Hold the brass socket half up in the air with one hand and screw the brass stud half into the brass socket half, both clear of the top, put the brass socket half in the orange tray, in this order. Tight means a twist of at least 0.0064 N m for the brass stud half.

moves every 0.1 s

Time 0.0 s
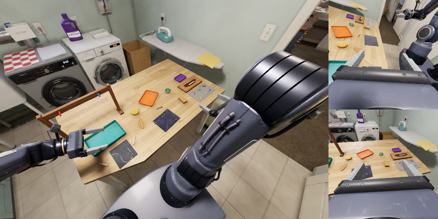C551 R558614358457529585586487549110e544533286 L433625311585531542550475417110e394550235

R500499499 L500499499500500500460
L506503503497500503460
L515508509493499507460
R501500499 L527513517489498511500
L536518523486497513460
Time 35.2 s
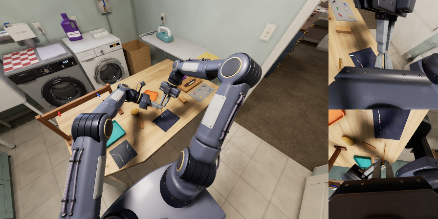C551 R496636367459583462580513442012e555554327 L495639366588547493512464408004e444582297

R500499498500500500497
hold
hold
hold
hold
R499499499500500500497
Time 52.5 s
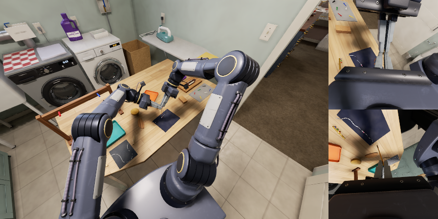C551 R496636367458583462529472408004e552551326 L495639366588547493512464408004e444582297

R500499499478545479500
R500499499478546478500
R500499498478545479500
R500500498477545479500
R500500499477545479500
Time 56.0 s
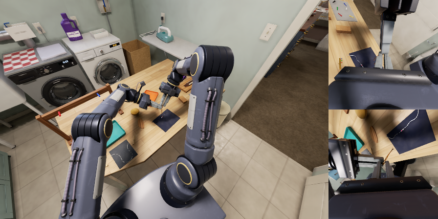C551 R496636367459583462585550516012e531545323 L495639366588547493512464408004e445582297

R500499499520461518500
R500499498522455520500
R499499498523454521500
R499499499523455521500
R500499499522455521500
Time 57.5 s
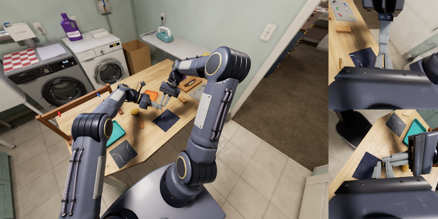C551 R496636367459583462409459510012e543548325 L495639366588547493512464408004e444582297

R501499498523454521500
R500499499522455521500
R499499499522455521500
R500499499523455521500
R500499498523455521500
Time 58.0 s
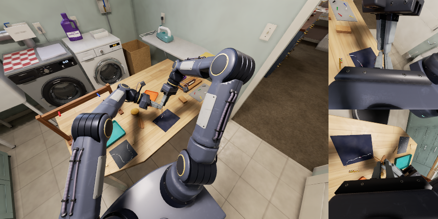C551 R496636367459583462456445429012e547549326 L495639366588547493512464408004e444582297

R500499498523455520500
R499499499522456520500
R499499499522455521500e512507504
R500500499522455521500
R500499498523455521500
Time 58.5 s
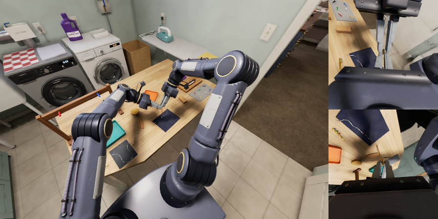C551 R496636367459583462542480411012e552552327 L495639366588547493512464408004e444582297

R500499498523455521500
R500499498519463517500
R500499499510481509500
hold
hold
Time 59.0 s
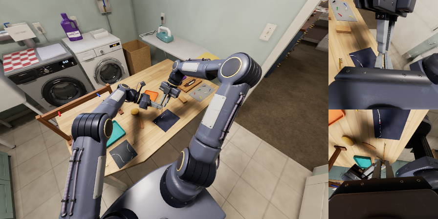C551 R496636367459583462580513442012e555554327 L495639366588547493512464408004e444582297

R499499498500500500497
hold
hold
R500499499500500500497
hold
R500499499500500500497
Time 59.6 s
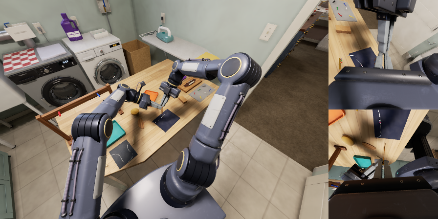C551 R496636367459583462580514442005e555554327 L495639366588547493512464408004e444582297

hold
hold
R500499498499502499500
R500500498492517492500
R500500499483535483505
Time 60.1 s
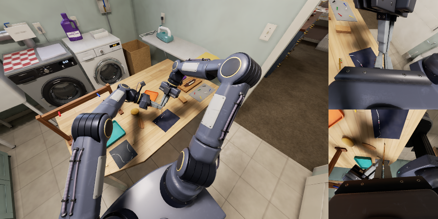C551 R496636367458583462575508434004e555553327 L495639366588547493512464408004e444582297

R500499499477545479500
R500499499477547478500
R501499498477546478500
R500499498477547478500
R500499499477547478500
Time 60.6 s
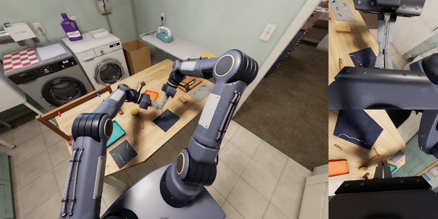C551 R496636367458583462498457410004e550550326 L495639366588547493512464408004e445582297

R500499499476548478500
R500499499476547478500
R500499498476547478500
R500499498476548478500
R500499498477548478500
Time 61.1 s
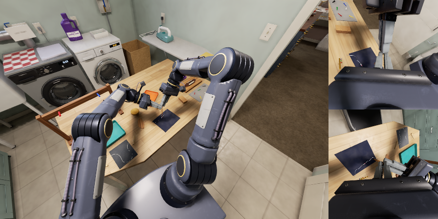C551 R496636367458582462421446470004e545549325 L495639366588547493512464408004e444582297

R500499499476548477500
R500499499476547478500
R500499499476548478500
R500499498477548478500
R500499498477547477500
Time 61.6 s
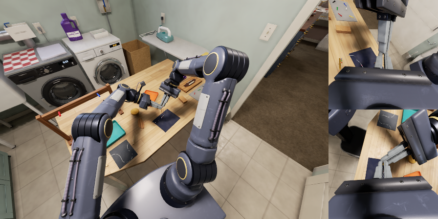C551 R496636367458583462421487559004e541547324 L495639366588547493512464408004e444582297

R500499498476548478500
R500499499476548478500
R500499499476547478500
R500499499476547478500
R500499498477548478500
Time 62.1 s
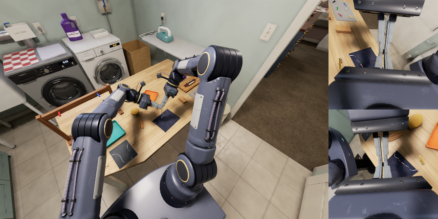C551 R496636367459582461496541591004e536546324 L495639366588547493512464408004e444582297

R500499498477548477500
R500499498477547478500
R500499499478544480500e493501502
R500499499480540482500
R500499499483535484500
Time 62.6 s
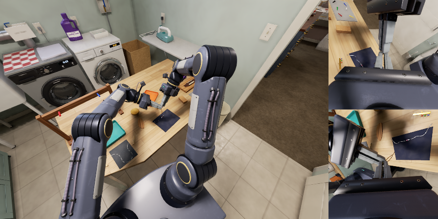C551 R496636367458582462573555540004e532545324 L495639366588547493512464408004e445582297

R500499499487527487500
R500499499492516492500
R500500499497506496500
hold
R500499499500500500500
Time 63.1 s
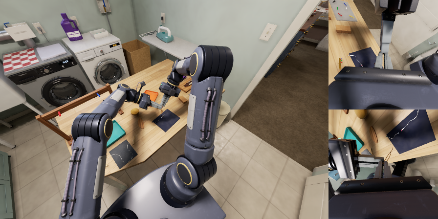C551 R496636367459583462587548512004e530545323 L495639366588547493512464408004e445582297

hold
hold
hold
hold
hold
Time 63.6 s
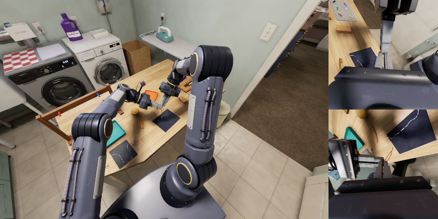C551 R496636367459582461586549512004e530545324 L495639366588547493512464408004e445582297

hold
hold
hold
hold
L499499498500500500518
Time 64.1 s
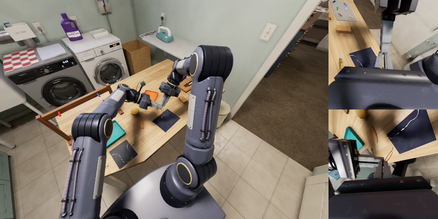C551 R496636367459582461586549512004e530545324 L495639366588547493512464408004e445582297

hold
hold
hold
hold
hold
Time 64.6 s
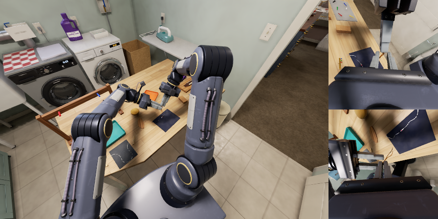C551 R496636367459583462587549512004e530545324 L495639366588547493512463408022e444582297

L498498499
L493495499
L484491497
L475488494
R497499503502501499500 L470487487
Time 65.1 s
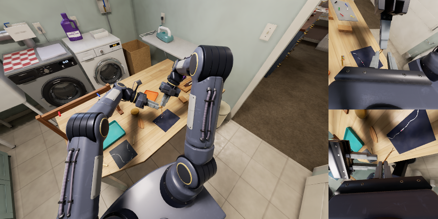C551 R496636367459583462587549512004e530545324 L491637365588547493512464408022e441580296

R493500515506502498500 L467488477
R488500529509502496500 L467490468
R482500542511503495500 L468493463
R478500550512504495500 L470496460e487473479
R477500552512504495500 L472497459e489475480
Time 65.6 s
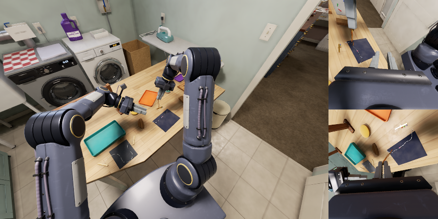C551 R489636384463590476590541514004e524548328 L473632350588547493512464408022e433566286

R478500553512504495500e468519519 L473497458e488477479
R478500554512504495500e459523518 L473496458e487479479
R478501553512504496500e455529517 L475497462
R478502553513503496500e453535517 L479497467
R479511548513503495500e456538515 L485499476
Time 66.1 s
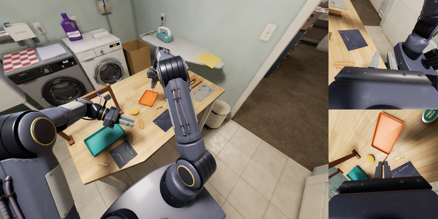C551 R479637409470595495594531515004e504562338 L461631332588547494513464408022e427555275

R482526539513503495500e464536512 L492499487
R486541528513504495500e471529507
R492550515512504495500e476519500
R494550505512504495500e477512496
R495542500511503496500e479509493
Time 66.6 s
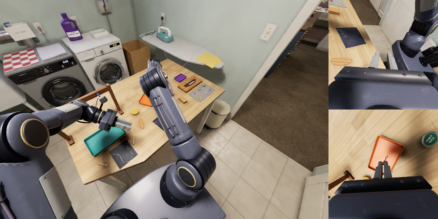C551 R471657425480596518597518515004e489574340 L458630327588547493512464408022e426553273

R494534499511503496500e480509492
R494527498510503496500
R494519497508503496500
R495512497
R497508497
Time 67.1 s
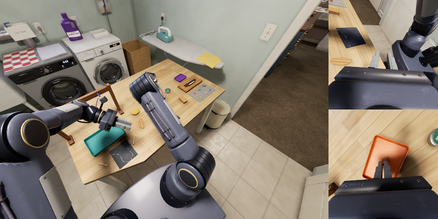C551 R468670425487593533599510512004e481578336 L458630328588547493512464408022e426554273

R498504498
hold
hold
hold
R497503498
R495507497
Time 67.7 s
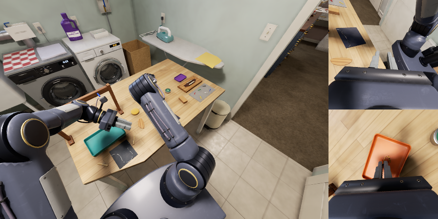C551 R467672424487593533599510512004e480579337 L458630328588547493512464408022e426554273

R494508496
R495507496
R496505497
R497503498
hold
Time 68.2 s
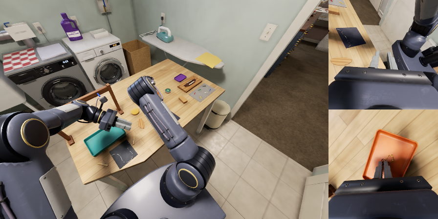C551 R465676423487593533599510512004e478581336 L458630328588547493512464408022e426554273

hold
hold
R500499499500500500514
hold
hold
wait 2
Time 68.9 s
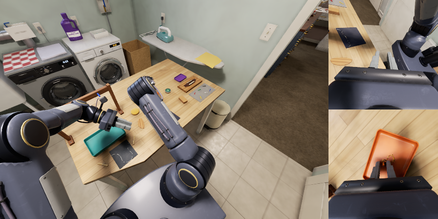C551 R465676423487594533599510512018e478581336 L458630328588547493512464408022e426554273

hold
R501497499
R501492498
R502483495
R503473492e497485488
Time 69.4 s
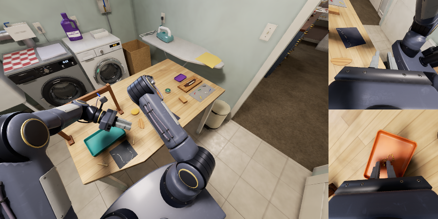C551 R465673423487593533599510513018e479579335 L458630328588547493512463408022e426554273

R505466489e496481483
R505461486e499477481
R507460483e503473480
R508460481e505472478
R508463481e505475479
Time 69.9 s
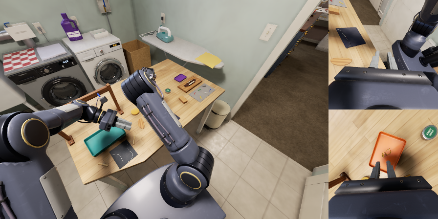C551 R468654416486593533599510513018e479565325 L458630328588547493512463408022e426554273

R507469482e500483479
R505477487e495491484
Re495498493
hold
hold
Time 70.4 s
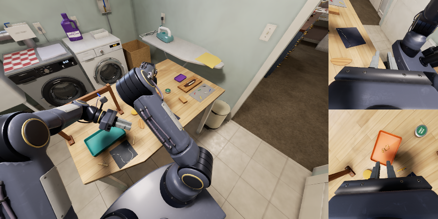C551 R470645411487593533599510512018e479560319 L458631328588547493512464408022e426554274

R500499499
hold
hold
hold
hold
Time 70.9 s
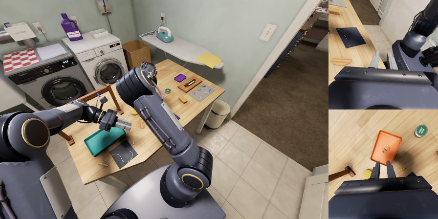C551 R470645411487593533599510512018e479560319 L458631328588547493512464408022e426554274

hold
hold
hold
hold
hold
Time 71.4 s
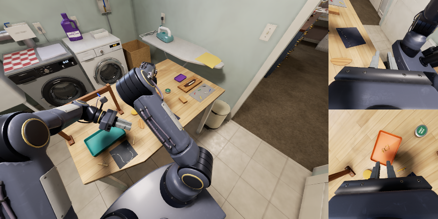C551 R470645411487593533599510512018e479560319 L458631328588547493512464408022e426554274

done
